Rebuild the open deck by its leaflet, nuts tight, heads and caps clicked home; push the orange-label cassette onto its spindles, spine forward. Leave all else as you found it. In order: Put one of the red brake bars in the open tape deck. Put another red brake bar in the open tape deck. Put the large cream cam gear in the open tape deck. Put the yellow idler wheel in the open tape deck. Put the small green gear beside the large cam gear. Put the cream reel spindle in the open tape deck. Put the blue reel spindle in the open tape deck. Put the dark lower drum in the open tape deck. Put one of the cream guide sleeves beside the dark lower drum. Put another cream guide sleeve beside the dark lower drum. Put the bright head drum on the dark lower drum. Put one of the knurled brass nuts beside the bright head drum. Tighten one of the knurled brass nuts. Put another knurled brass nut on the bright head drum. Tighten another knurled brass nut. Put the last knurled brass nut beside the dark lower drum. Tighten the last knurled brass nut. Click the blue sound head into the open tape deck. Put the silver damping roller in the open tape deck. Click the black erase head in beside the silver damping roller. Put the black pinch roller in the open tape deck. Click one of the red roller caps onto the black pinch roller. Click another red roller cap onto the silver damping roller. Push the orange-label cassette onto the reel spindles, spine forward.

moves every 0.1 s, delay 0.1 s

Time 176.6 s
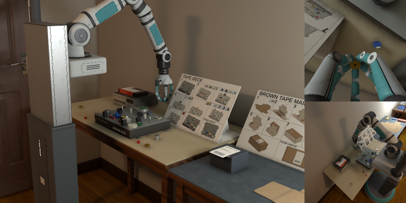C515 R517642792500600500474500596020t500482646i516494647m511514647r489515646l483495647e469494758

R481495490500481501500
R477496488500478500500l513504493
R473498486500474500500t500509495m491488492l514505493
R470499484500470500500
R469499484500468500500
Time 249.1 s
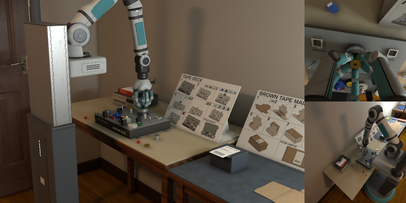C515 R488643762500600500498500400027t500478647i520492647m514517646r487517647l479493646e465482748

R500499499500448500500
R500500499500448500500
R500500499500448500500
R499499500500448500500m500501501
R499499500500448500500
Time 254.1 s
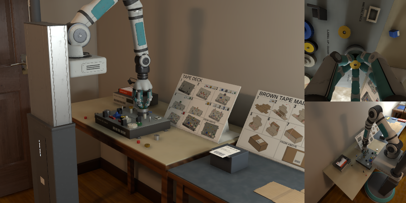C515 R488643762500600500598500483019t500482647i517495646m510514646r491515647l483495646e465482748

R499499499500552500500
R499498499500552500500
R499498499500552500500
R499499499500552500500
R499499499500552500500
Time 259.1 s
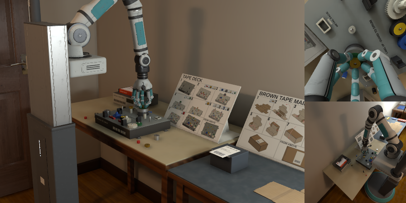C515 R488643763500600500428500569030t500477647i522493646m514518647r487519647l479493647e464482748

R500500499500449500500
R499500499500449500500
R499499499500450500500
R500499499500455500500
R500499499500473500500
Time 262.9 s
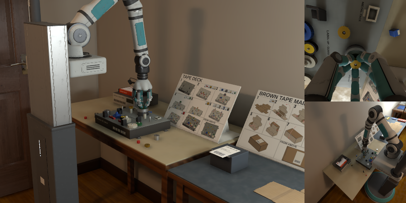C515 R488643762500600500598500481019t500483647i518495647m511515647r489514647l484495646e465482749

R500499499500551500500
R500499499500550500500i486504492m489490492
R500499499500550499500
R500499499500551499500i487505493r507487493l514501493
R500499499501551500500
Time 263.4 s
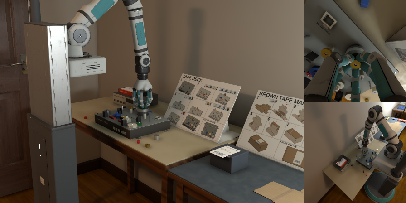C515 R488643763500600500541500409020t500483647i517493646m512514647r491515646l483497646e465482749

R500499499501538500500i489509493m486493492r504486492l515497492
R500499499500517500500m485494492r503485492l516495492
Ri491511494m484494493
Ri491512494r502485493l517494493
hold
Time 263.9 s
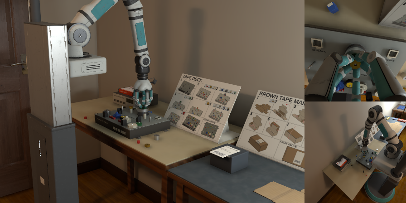C515 R488644763500600500489500401019t500483647i515491646m513513646r492516646l483498646e465483749

R500499499500501500500t500516490i483515488m480487487r506478487l524495487
R499499499500502500500t500520488i479516484m477484483r509475483l529497482
R499499499500504500500r510474483
R499499499500505500500i479516484r510474483l529497482
R499499499500516500500m478483482l529496482
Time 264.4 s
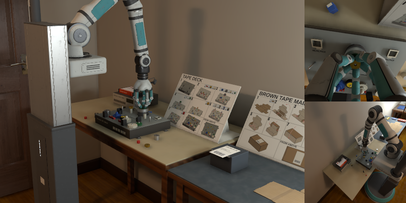C515 R488644763500600500487500401018t500483647i515493646m512513646r491515646l483497646e465483749

R499499499500532500500
R500499499500542500500t500520488i479517484m482481483r508474483l529495482
R500499499500545500500
R500499499500534500500i480518483m483481483
R499499498500516500500i480520483r507473483l527500482
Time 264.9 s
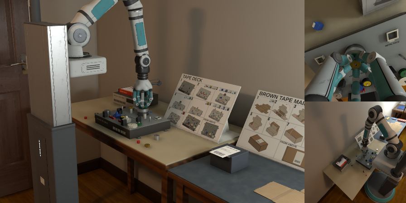C515 R488644763500600500435500424018t500483647i515492646m509515646r492515646l485494646e465483749

Ri482520484m481480483r506471482l518513487
Ri483520485m482480483r505470482l516517488
Rt501518488i482518485m483481483r506471482l516515487
Rt500509495i491506494m491490493r505487493l509507494
Rt500499500i500499500m499500500r501500500l501499499
Ri501500500m500501500r499500500
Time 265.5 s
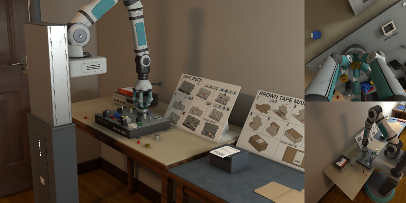C515 R488644763500600500425500433019t500484646i514491646m510515646r493517646l489487645e465483749

Rl501499499
R499499499t500500499i501502499m500501499r498500499l501500499
Rt500500499i502502499m500501499r498501499l500500499
Rt500496500i506501500m502505500r496504500l496500500
Rt500496500i507502500m503505500r495503500l494501501
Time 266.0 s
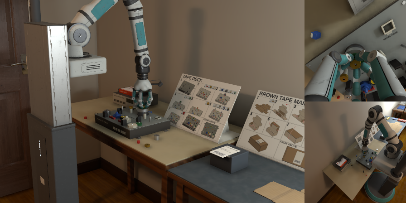C515 R488643763500600500425500434024t500480647i517490646m512517646r491519646l487485645e465482749

Ri507502501m502503501r496501501l493504502
Ri503502501m501500501l494506502
R500496498t500499500i500501501m500499500r499499500l495505501
R500490495l497504501
R500486490500498500500l498502500
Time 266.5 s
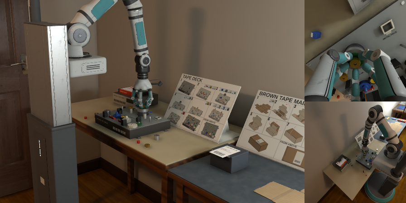C515 R488642762500600500425500434032t500476647i523493647m514520647r487520647l479491647e465482748

R500487485500496500500
R501490480500492500500
R502493476500487500500
R502495470500482500500
R503496465500478500500
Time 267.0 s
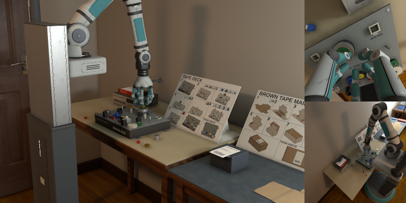C515 R489637752500600500437500423032t500476647i523493647m514519646r487520646l477493646e462477741

R503498460500474500500
R503499456500470500500
R503499454500468500500
R504499455500467499500
R503500456499466499500
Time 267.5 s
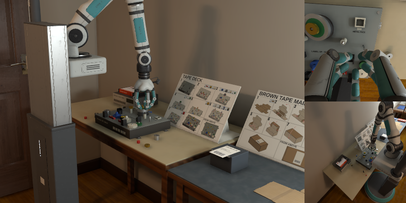C515 R491636729500600501485501401032t500476647i523493647m514519646r487520646l477493647e465475726

R502500456499466500500
R503500456499466500500
R503499456499466500500
R503499456500466500500
R503499455500467500500
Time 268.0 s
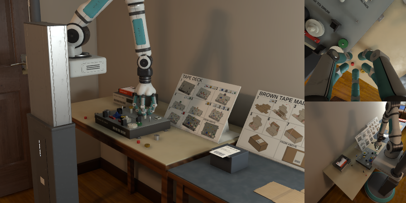C515 R493636705500600500548500412032t500476647i523493647m514519646r487520646l477493647e466475710

R503500457499469500500
R503500461499473500500
R502501466499477500500
R502503471499481500500
R501505476499485500500
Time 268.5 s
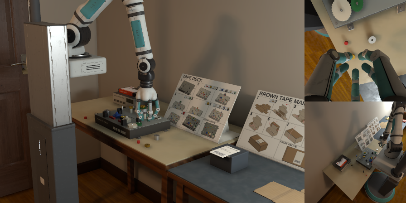C515 R495637684500600501585500447032t500476647i523493647m514519646r487520646l477493647e465477695

R501507479500487500500
R501510483500491500500
R501512486499496499500
R500513491
R500514495500500500500
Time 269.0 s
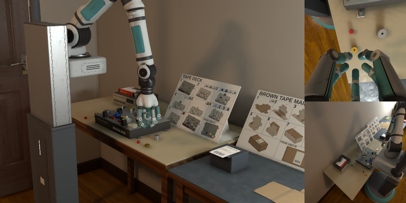C515 R495642674500600500593500462032t500476647i523493647m514519646r487520646l477493647e467482687

R500510498
hold
hold
hold
hold
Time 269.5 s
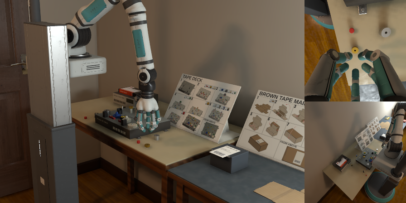C515 R496646673500600500593500462032t500476647i523493647m514519646r487520646l477493647e470486685

R499500501
R499500502
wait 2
R499500500
R499508499
R499518499
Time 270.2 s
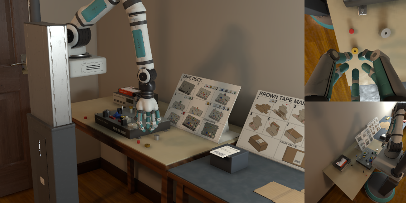C515 R496646673500600500593500462032t500476647i523493647m514519646r487520646l477493647e470486685

R499526499
R499530500
R500528500
R500523500
R499517500
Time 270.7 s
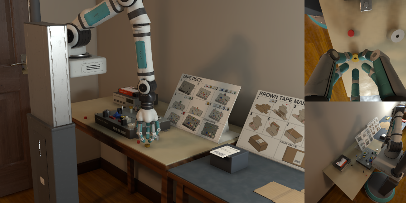C515 R496660673500600501593500462032t500476647i523493647m514519646r487520646l477493647e477498681

R499512500
R499506501
hold
hold
R499499500
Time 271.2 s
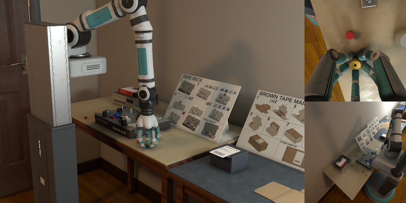C515 R496666673500600500593500462032t500476647i523493647m514519646r487520646l477493647e480503680

Rt500502500i498501500m499499500r500499500l501501500
Rt500505500i495502500m498496500r502496500l505502500
Rt500505500
Rt500506500i494502500m497496500r502496500l505501500
Rt500506500i494502500m497496500r503496500l505501500
Rt500501500i499500500m499500500r503496500l501500500
Rt500503498i495501497m497496497r503497498l505502497
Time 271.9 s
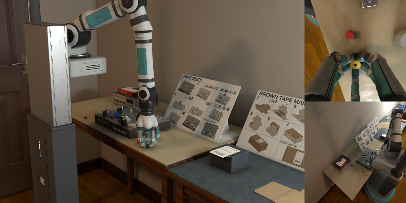C515 R496666673500600500593500462022t500482648i518495648m512516647r488516647l482494647e480503680

Rt500507495i490503494m494491494r506492494l510503494
Rt500511494i485505491m491488492r508489492l514505492
hold
hold
Rm492489493l514504493
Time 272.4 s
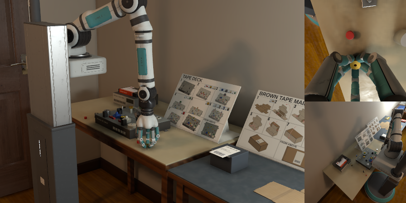C515 R496666673500600500593500462020t500483646i516495646m511515646r489515646l483495646e480503680

Rr508489493
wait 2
R499491500
R499482500
R499475501
R499472502
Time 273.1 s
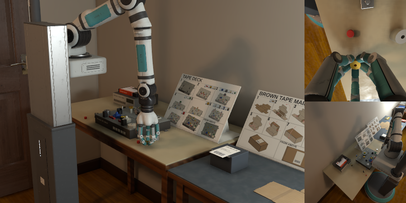C515 R496661672500600500593500462020t500483646i516495646m511515646r489515646l483495647e478500681

R499473503
R499476504
R499479505500498500500
R499481507500496500500
R498483511500492500500
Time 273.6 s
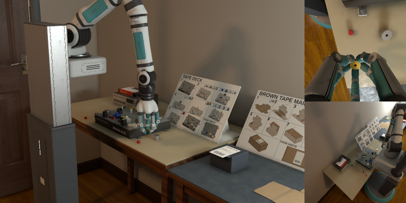C515 R495648674500600500593500464020t500483646i516495646m511515646r489515646l483495647e472488685

R498485513500488500500
R498487515500485500500t500509495i487505493l514503492
R499489517500484500500
R499492519500482500500
R498494521500480501500
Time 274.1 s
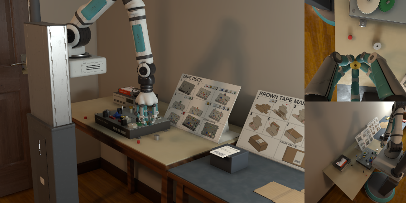C515 R495641683501600500599499489020t500483646i516495646m511515646r489515646l483494646e468481692

R497496525500477501500
R497498528500474500500
R497499530500470500500
R498499531500468500500
R498499531501468500500
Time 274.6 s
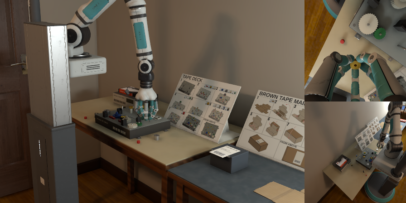C515 R494640697500600499592501539020t500483646i516495646m511515646r489515646l483494646e469479702

R497500531501469500500
R497500531501469500500
R497499531500468500500
R497499530500468499500
R497499531501468500500r508489492l513505493
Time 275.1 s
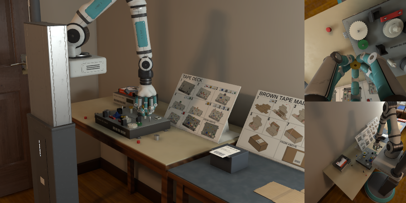C515 R493640715500600499553501585020t500483646i516495646m511515646r489515646l483494646e470478714

R497499532501468500500
R498500532500469500500
R497500533500469500500
R497500534501470500500
R497501531501473500500
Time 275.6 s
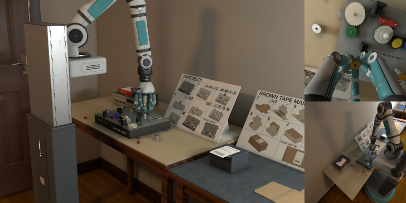C515 R492640733500600499495501600020t500483646i516495647m511515646r489515646l483495646e469478727

R498502526501478500500
R498504519501486500500
R498505513500493500500
R499503506
hold
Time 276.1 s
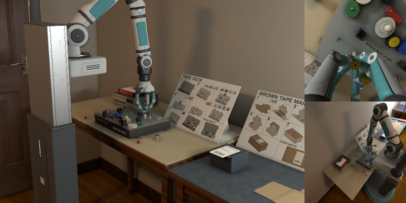C515 R491642745500600499466501594020t500483646i516495647m511515646r489515646l483495646e468480736

R500499499
Rl514503493
hold
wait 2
R500500498
hold
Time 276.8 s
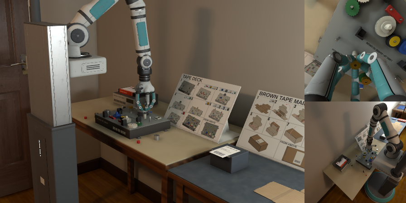C515 R491642745500600500466500594020t500483646i516495647m511515646r489515646l483494646e468480737

hold
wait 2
R500500499
R500502499
R500504499
R499505499
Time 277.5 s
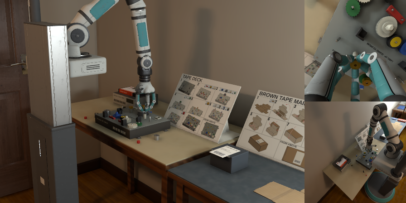C515 R491643744500600500466500594020t500483646i516495647m511515646r489515646l483494646e469481737

R499505499
R499505499i487504493l514505492
R499504499
R499504499
R499505499
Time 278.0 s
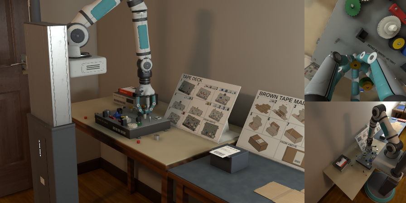C515 R491646744500600500466500594020t500483646i516495647m511515646r489515646l483495646e471484737

R499504499
R500499499
hold
hold
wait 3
R499500500500522500500
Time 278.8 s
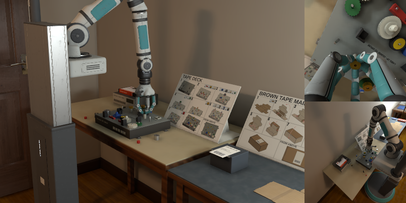C515 R491646744500600500466500594020t500483646i516495646m511515646r489515646l483495646e472484737

R499500500500543500500
R500500499500550499500t500509496i487506493r507489494l514503493
R500500499500552499500
R500500500501552500500
R500500499501551500500
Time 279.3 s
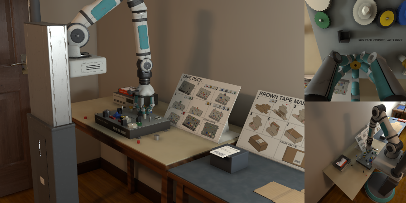C515 R491646744500600499536501593020t500483646i516494647m511515646r490515646l483495646e472484738

R500500499500551500500
R500500500500552500500
R500501499500552499500
R500501499500552499500
R500500499500552500500
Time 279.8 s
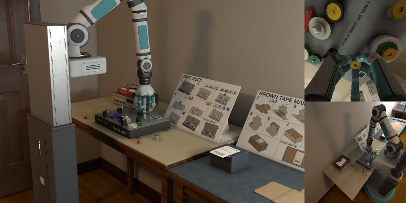C515 R491646744500600500597500523020t500483647i517494647m511515646r490515646l483495646e472484738

R500500499500552500500
R500501499500552500500
R500501499501551500500
R500500499500551499500
R500500499500552499500
